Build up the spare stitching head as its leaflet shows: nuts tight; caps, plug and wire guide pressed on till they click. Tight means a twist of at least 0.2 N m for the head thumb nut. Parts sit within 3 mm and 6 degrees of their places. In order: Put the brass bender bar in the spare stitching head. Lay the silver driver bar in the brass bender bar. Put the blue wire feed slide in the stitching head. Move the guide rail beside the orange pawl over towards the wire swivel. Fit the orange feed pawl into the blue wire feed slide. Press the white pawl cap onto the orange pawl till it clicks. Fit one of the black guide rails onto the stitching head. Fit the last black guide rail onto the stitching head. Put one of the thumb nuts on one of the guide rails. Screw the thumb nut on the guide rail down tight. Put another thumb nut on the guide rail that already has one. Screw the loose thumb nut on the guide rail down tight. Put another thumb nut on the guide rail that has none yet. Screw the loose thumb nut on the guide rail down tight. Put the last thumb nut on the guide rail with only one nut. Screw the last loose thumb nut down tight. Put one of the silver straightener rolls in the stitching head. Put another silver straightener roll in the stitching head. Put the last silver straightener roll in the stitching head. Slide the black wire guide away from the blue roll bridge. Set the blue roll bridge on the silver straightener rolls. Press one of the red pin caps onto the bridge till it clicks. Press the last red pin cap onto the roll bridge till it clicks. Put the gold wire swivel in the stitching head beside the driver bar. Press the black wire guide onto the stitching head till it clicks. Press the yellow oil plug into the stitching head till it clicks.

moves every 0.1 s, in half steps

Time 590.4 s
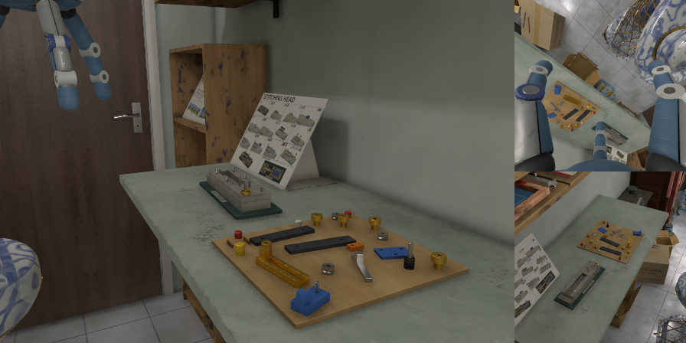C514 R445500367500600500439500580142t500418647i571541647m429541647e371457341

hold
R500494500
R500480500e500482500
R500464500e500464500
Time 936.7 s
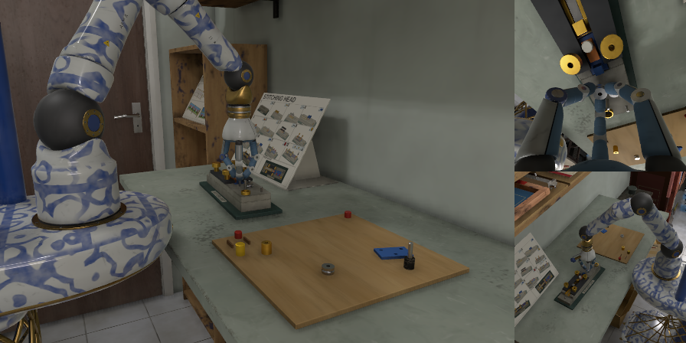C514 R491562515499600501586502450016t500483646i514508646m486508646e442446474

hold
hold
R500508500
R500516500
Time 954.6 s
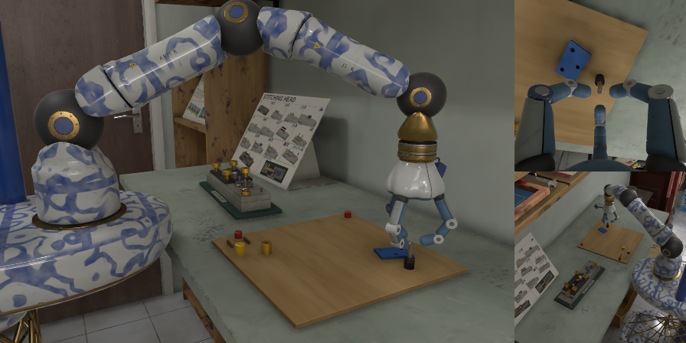C514 R568570417500600500522500402030t500477633i520511632m480511632e495477443

hold
hold
hold
R501504502
R502510503501498502500
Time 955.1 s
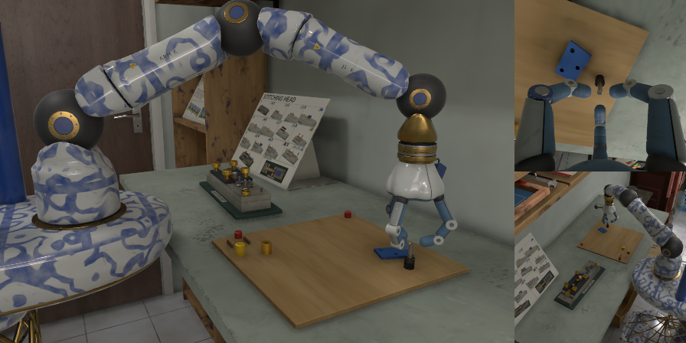C514 R568570417500600500522500403030t500477633i520511632m480511632e495477443

R504512505
R505514504
R502520503
R501526502
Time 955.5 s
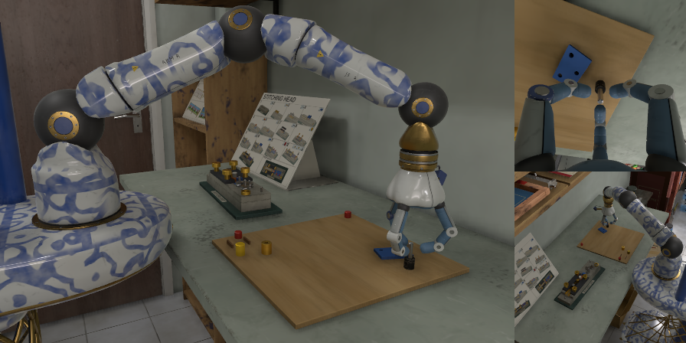C514 R569574418500600500523500403030t500477633i520511632m480511632e497480442

R500522500
R500518500t500503500i498499500m502499500
R500512500t500505500i496498500m504498500
R500508500t500505500
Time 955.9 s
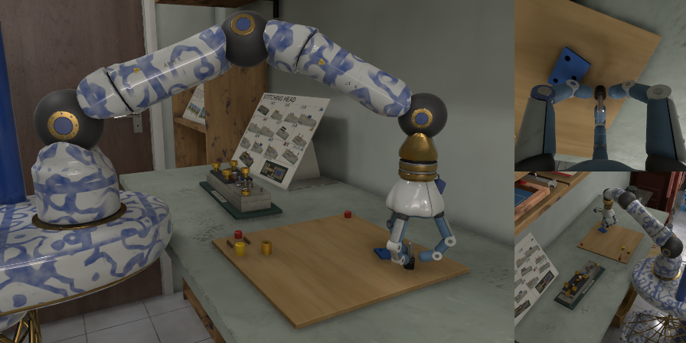C514 R569578418500600500523500403024t500480633i518510632m482510632e498482442

Rt500504500i496498500m504498500
Rt500504500i496498500m504498500
Rt500504500i496497500m504498500
Rt500504500i496497500m504498500
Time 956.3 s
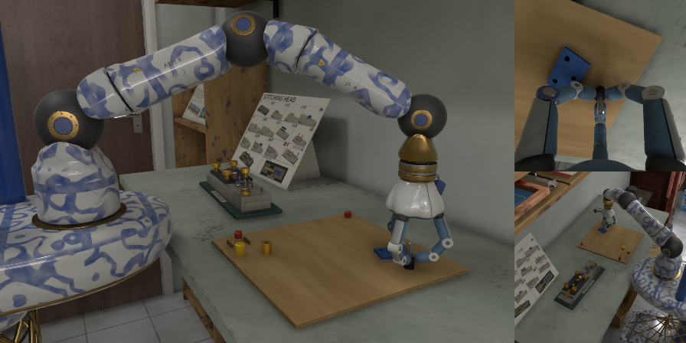C514 R569578418500600500523500403015t500485633i513508633m486508633e498482442

Rt500504500i496497500m504498500
Rt500500499i499500500m501500500
Rt500503497i495498496m505497496
hold
Rt500504498i495497496
Ri495497497
hold
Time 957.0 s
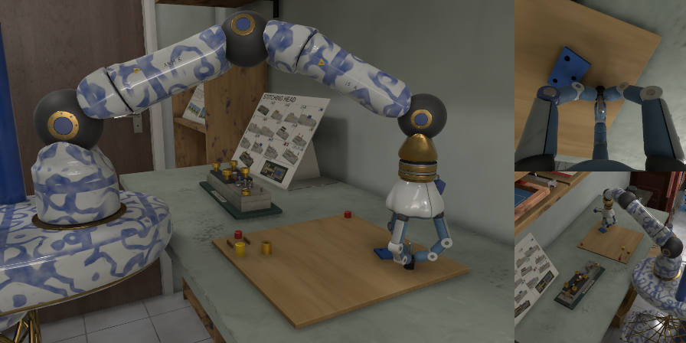C514 R569578418500600500523500403012t500486632i512507632m487508632e498482442

R499494498
R496486498
R484484495
R468486491t500504497i494496496m506496496
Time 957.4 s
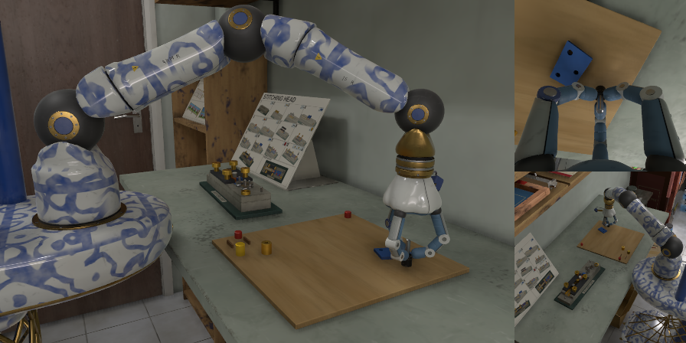C514 R566576417500600500523500403012t500486633i512507632m487507632e497479443

R458492486502500499500
R454500484t500505497i493496496m508495496
R464508489t500506496i492495495m508495495
R481512494
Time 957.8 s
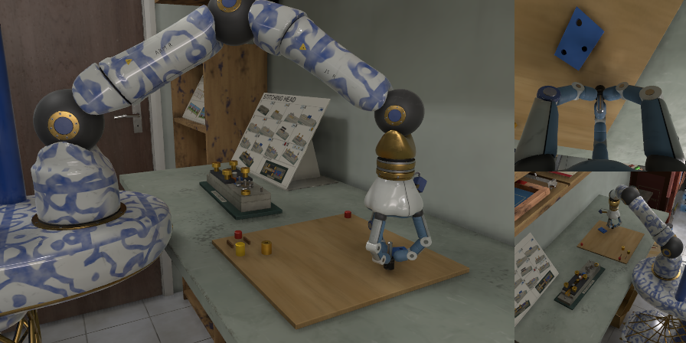C514 R558576415501600501523501403012t500486633i512507633m487507633e493472443

R493512498t500507495i491495493m510494493
R498510497t500506497i493496495m508496495
Rt500502499i497499498m503498498
Rt500499500i501500500m499500500
R500502500t500498500i501501500m499501500
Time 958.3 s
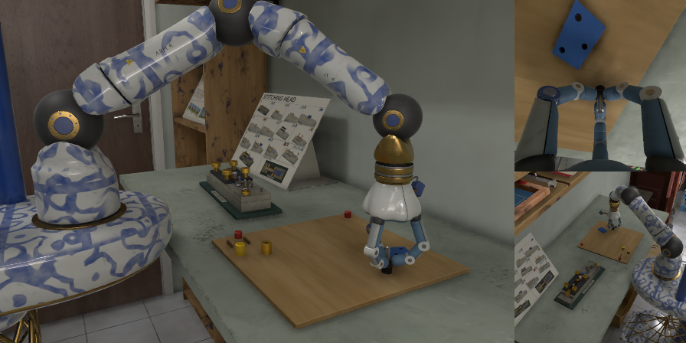C514 R558578414501600501523501403012t500486633i512507632m487507633e493473443

Rt500497500i502501500m498501500
Rt500497500i503502500m497502500
Rt500495500i506503500m495503500
Ri505503500
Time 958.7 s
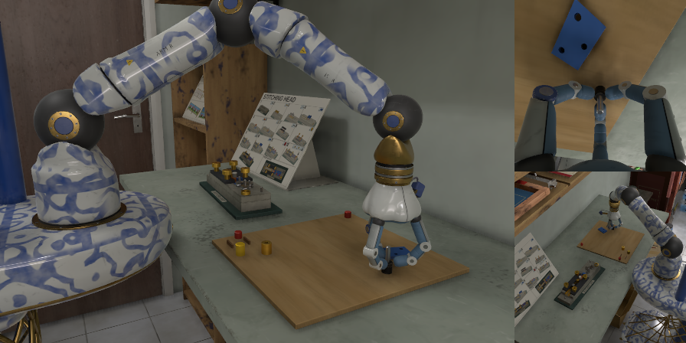C514 R558578414500600501523501403021t500481633i516509632m484509632e493473443

Ri503502500
hold
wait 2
R500480500500496500500
R500458500500488500500
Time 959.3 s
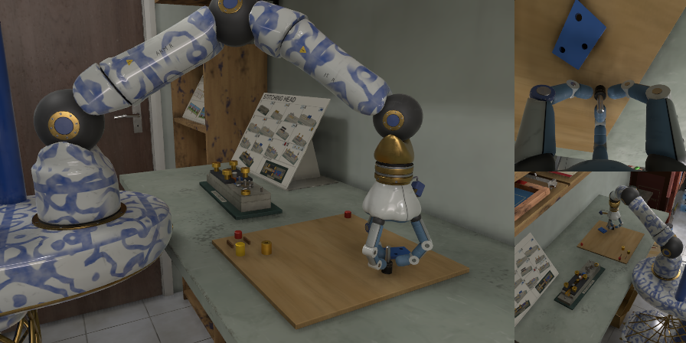C514 R558576414500600501524501403025t500480633i518510632m482510633e492472443

R500442503500460500500
R500438510500428500500t500497500i502501500m498501500
R504450522499412498500t500492500i507504500m493504500
R508470534499410498500t500488501i511506501m490506501
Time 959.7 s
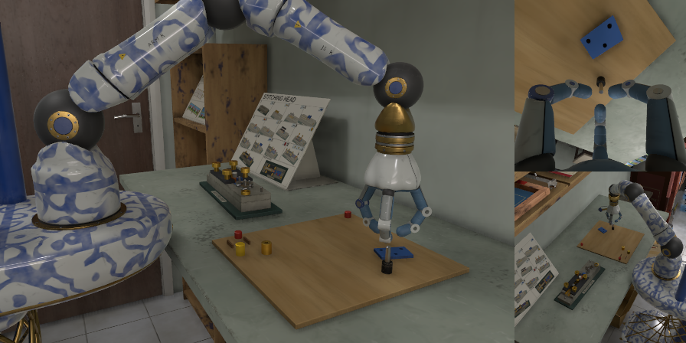C514 R558565417501600501564500423030t500477633i520511632m480511633e488465441

R511496542498410501500e500498503
R512516543498410501500e506508505
R510530544500410500500
R509536543500416500500
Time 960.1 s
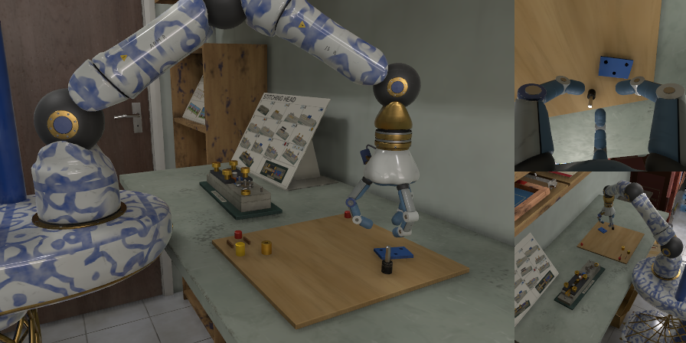C514 R560567426500600501598500479049t500467634i528516633m472516633e489466441

R507534532499438498500
R505528521500464500500
R502520509500486500500
R501514502
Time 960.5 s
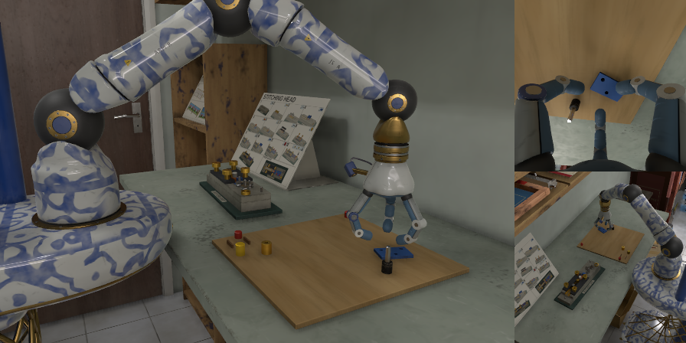C514 R561573431500600500599500511049t500467634i529516633m472516633e491469441

R500506500
hold
hold
R500510500501500502500
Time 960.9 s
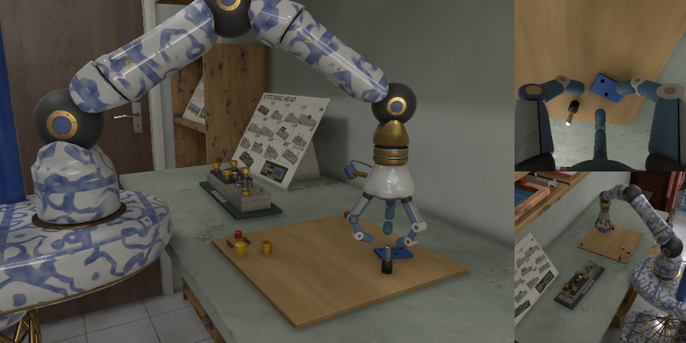C514 R562574431500600500599500510049t500467634i529516633m472516633e491469441

R500520500
R501526502
R501526502
R500524500
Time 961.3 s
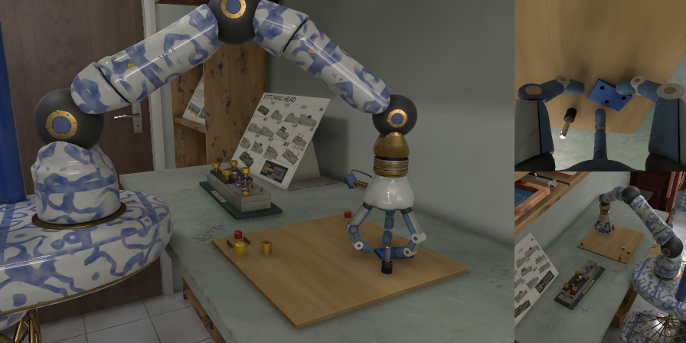C514 R562580431500600501599500510049t500467634i529516633m472516633e493472441

R500518500
R500510500
R500506500
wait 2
Rt500503499i497499499m502498499
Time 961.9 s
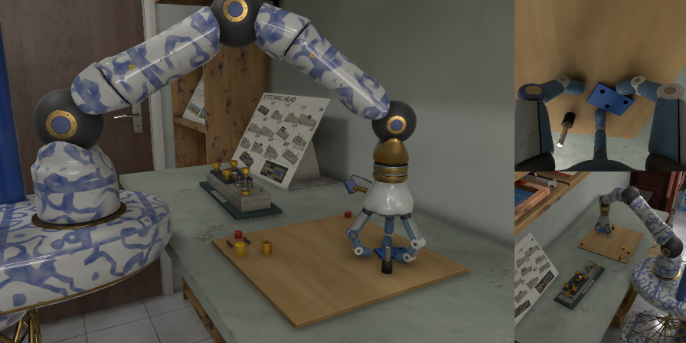C514 R562582431500600501599500510049t500467633i529516633m472516633e494473441

Rt500505499i495497499m504497499
Rm504497500
Ri496498500m504498500
Ri501501500m500501500
Rt500505500
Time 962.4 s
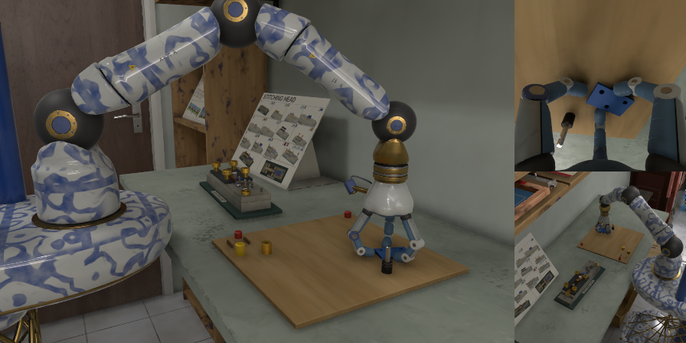C514 R562582431500600501599500510041t500472632i526514633m475514632e494473441

Rm499501500
hold
Rt500503500
hold
hold
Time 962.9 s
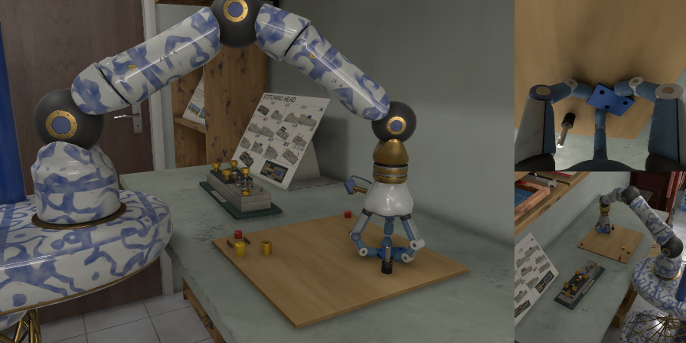C514 R562582431500600501599500510038t500478632i526515632m474515632e494473441

Rt500502500
hold
hold
Rt500501500
Rt500501500
Rt500497500i499500500
Rt500500498i495497498m505497498
Rt500503497i491495496m509495496
Rt500506497i489494495m511494495
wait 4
R500492500
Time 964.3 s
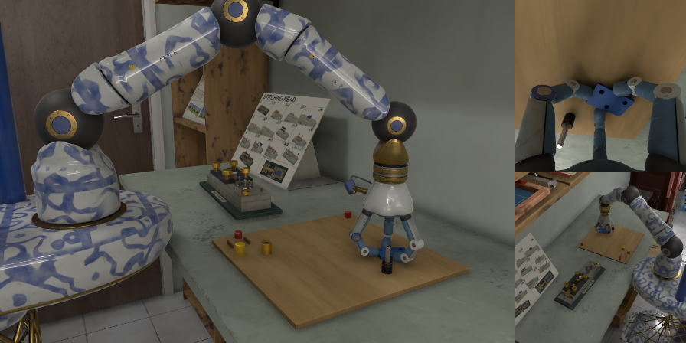C514 R562582431500600501599500510035t500480631i525513632m475513632e494474441

R497482502
R485472516500494500500m511496495
R469468535500484500500i489497495
R453468557500470500500
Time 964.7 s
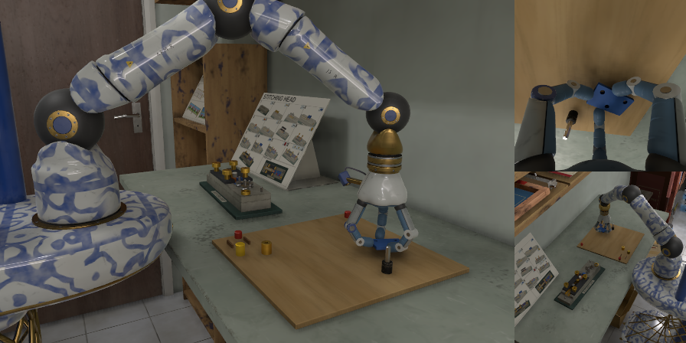C514 R558577434500600501599500516034t500481631i525513632m475513632e490468442

R437472574500458500500
R431476581500448500500m512496494
R429480582501442502500
R429480582501438502500m512497494
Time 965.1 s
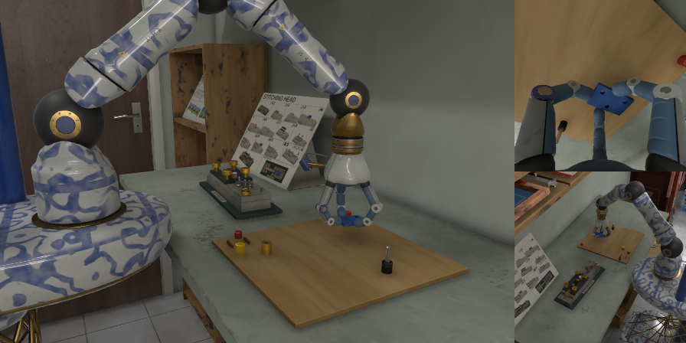C514 R545572451500600501587499550034t500481631i525513632m475513632e480457447

R429480582500436500500
R429480582500432500500
R429480582501432502500
R431480581501432502500
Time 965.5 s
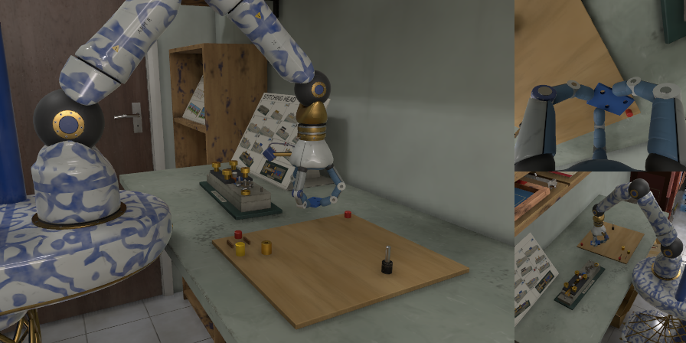C514 R529568469500600502553499585034t500481631i525513632m475513632e471450450

R431480581500432500500i489498495
R429480582500432500500
R429480582500436500500t500502499
R431480581500440500500
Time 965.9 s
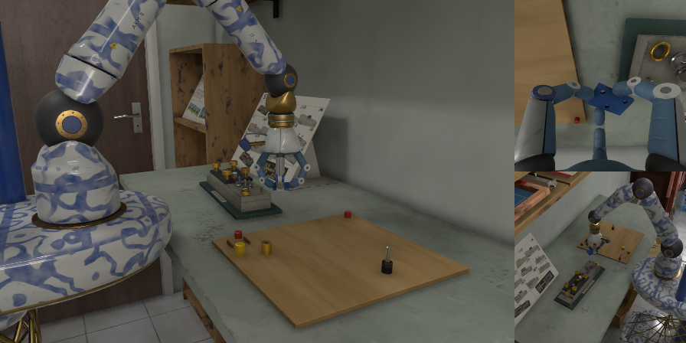C514 R514564486500600501506499600034t500481631i525513632m475513632e463445453

R432482580500444500500m512497494
R436484575500452500500i488498494e472494523
R444488566500462500500
R457492549501476502500
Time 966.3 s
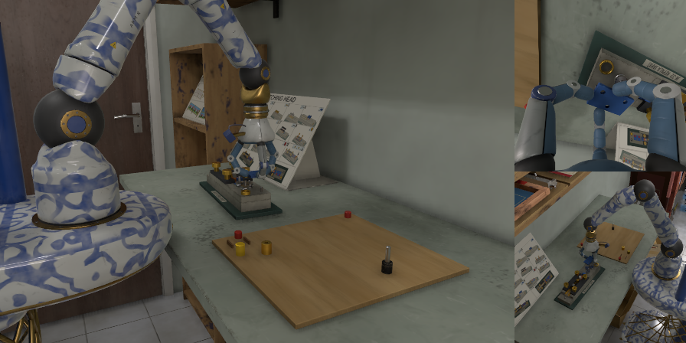C514 R501560502500600501470499595034t500481631i525513632m475513632e457444457

R474496532501486502500
R487502517501492502500
R493506508
hold
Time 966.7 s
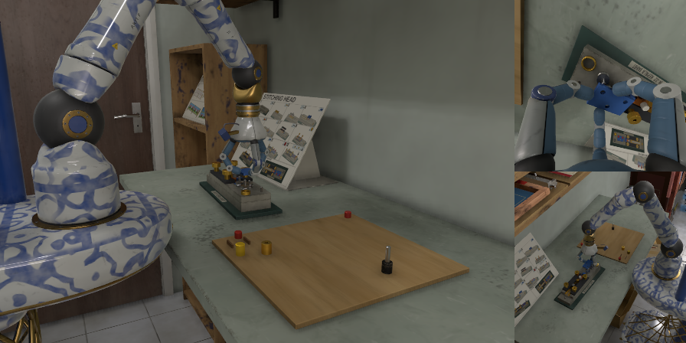C514 R497561507499600501463498593034t500481631i525513632m475513632e456444459

hold
hold
R500510500506500501500
R499518498510500503500
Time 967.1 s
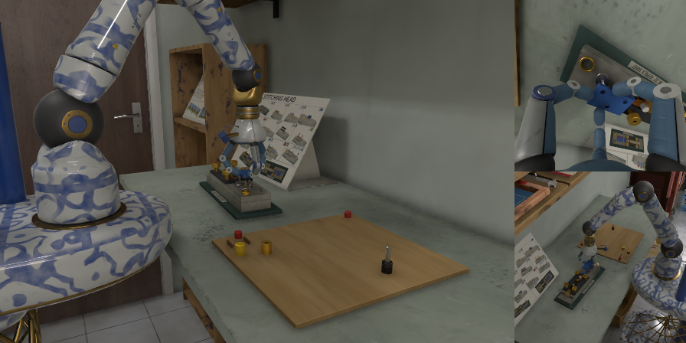C514 R497562507499600504463496593034t500481631i525513632m475513632e457444459

R499516498508500504500i488499494m513498493
R500510500
R500510500t500501500
R500510500502500499500
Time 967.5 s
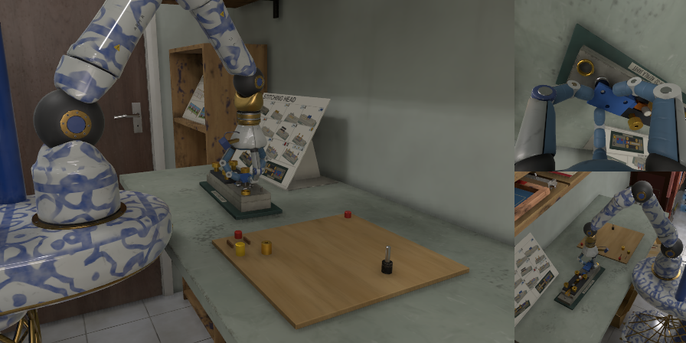C514 R497565507497600506463493593034t500481631i525513632m475513632e459445458

R500506500
hold
hold
R500504500i487499494
R500510500i491498496m509498496
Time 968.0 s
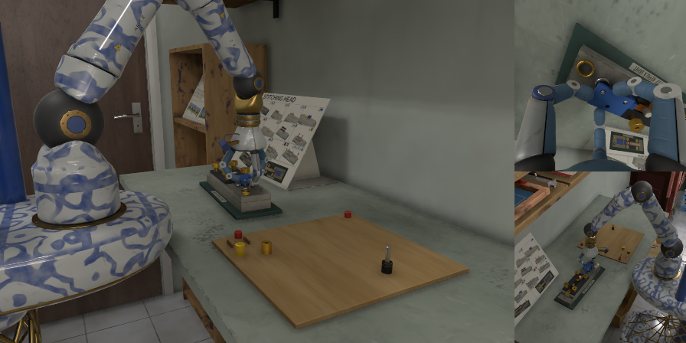C514 R497566507498600507463493593034t500481631i525513632m475513632e459445458

R500510500t500501500i497500499m503499499
R500506500t500499500i501500500m499500500
Rt500498500i501501500m499501500
R500502500t500497500i502501500m498501500
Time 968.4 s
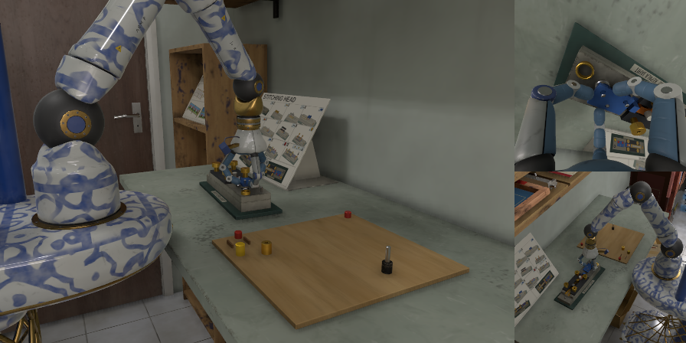C514 R497568507498600507463493593035t500481631i526513632m475513632e460446459

Rt500497500i503502501m497502501
Rt500493501i504503504m496503504
Rt500491501m498502502
Rt500492501i500501500m500501499
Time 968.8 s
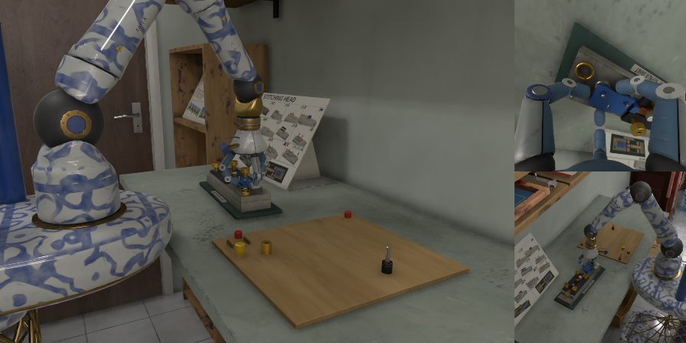C514 R497568507498600507463493593046t500474632i530516635m471516635e460446459

Rt500495501
Ri498499497
hold
Rt500499500
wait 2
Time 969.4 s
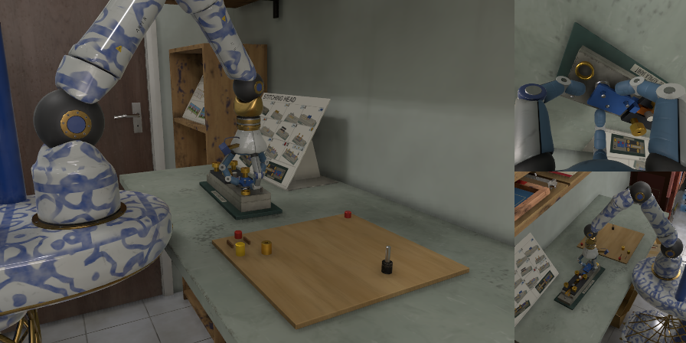C514 R497568507498600507463493593047t500468632i528515632m472516632e460446459

R499480498
R498464491500502500500t500502500i497499500m502499500
R498468460497508500500t500507500i493496500m507496500
R493484426496514501500t500501500i498499499m502499499
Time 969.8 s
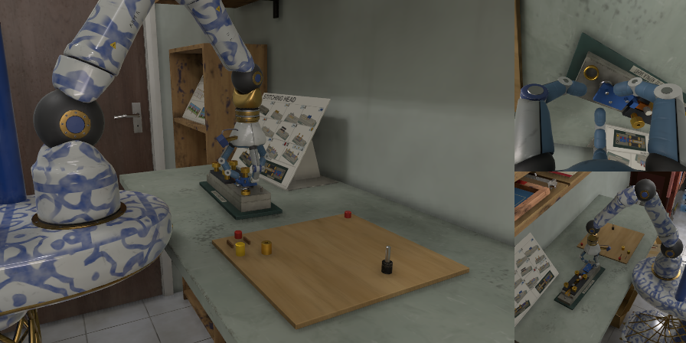C514 R496562501498600506467494594040t500472632i524514633m475514632e457443456

R491500407496520501500t500507497i490494495m511494495
R491512400496526501500t500505500i497499500m503499500
R491518400494528502500t500505501i497499502m503499502
R491520400494528502500t500502502i499500503m501500503
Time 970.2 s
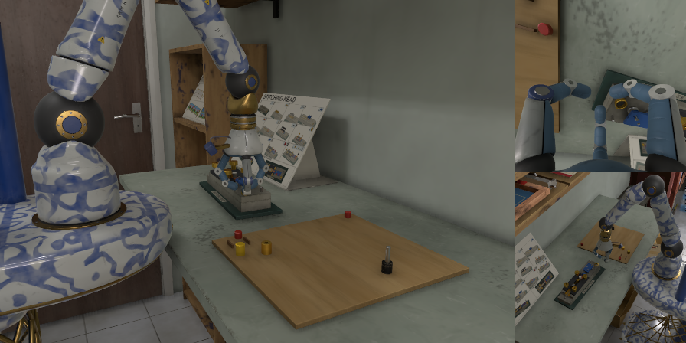C514 R494565480498600503485496599030t500477632i520512632m480512632e452439448

R490520398494528502500t500500499i498499499m502499499
R489520401493526500500t500508495i488493492m512493492
R490520413494522499500t500501499i498498499m502498499
R491518427496516501500t500505498i493496497m507496497
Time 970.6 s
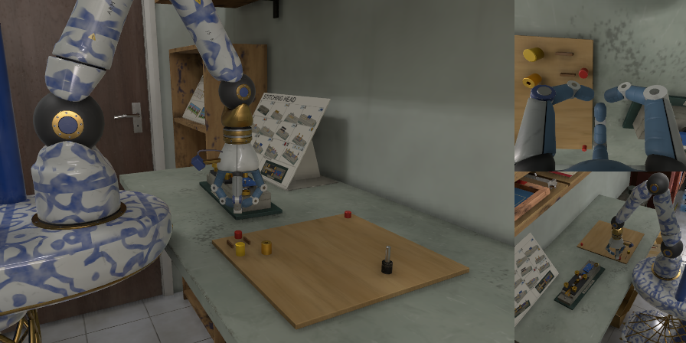C514 R492569460499600501503499600017t500481630i514508629m486508629e451438442

R494514448497510500500t500497503i506503504m494503504
R497512465497506500500m495503503
R500510483
R500510493498502501500
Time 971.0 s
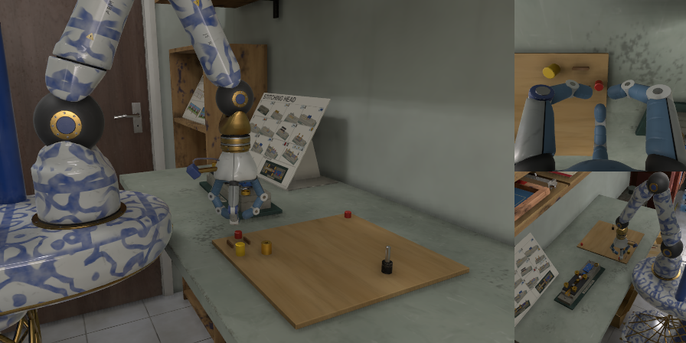C514 R491572454499600499507501600026t500479632i518510632m482511632e453438441

hold
hold
hold
R503508500502500499500
R507518500
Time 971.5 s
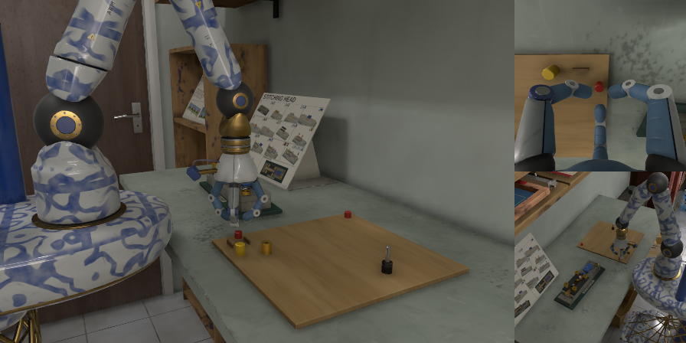C514 R491573454499600500507501600027t500479632i519511632m481511632e454438441

R506526501
R501528502
R500522500
R500516500t500504500i498499500m502499500
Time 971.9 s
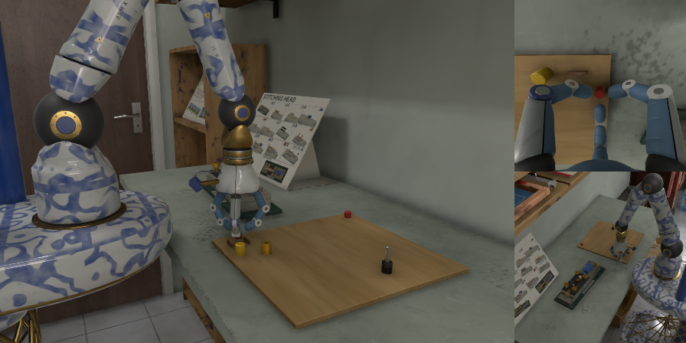C514 R492578454499600500507500600027t500479632i519511632m481511632e459441443

R500512500t500506500i496498500m504498500
R500508500
Rt500504500i496498500m504498500
Rt500504500i496498500m504498500
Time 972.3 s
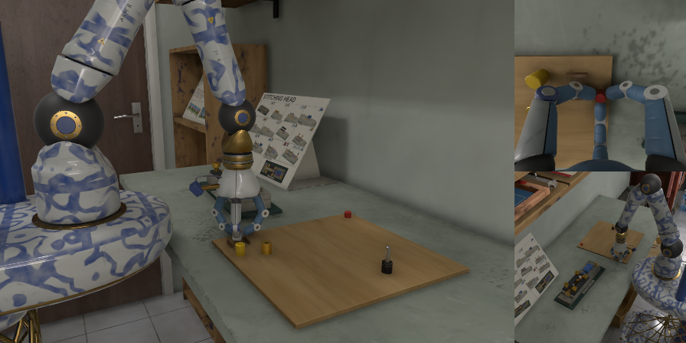C514 R492580454499600500507500600018t500484632i515509632m485509632e461442443

Ri496498500m504498500
Rt500504500i496498500m504497500
Rt500500499i500499500m500499500
Rt500502498i496498497m503498497
